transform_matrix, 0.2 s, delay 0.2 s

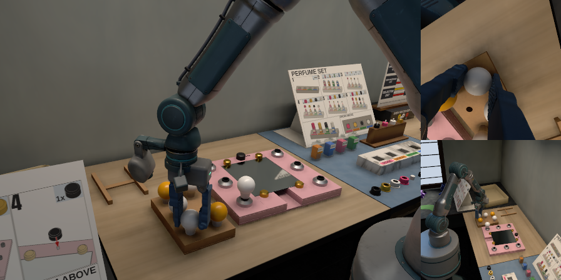R 388 357 57, 0 0 -100, 62 78 0, 42. Base. Camera -196 572 514, 83 -40 -39, -42 -91 4
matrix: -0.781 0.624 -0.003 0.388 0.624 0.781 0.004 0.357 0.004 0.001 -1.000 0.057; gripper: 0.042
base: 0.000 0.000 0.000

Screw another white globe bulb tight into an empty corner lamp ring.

matrix: -0.781 0.624 -0.002 0.389 0.624 0.781 0.004 0.357 0.004 0.002 -1.000 0.089; gripper: 0.034
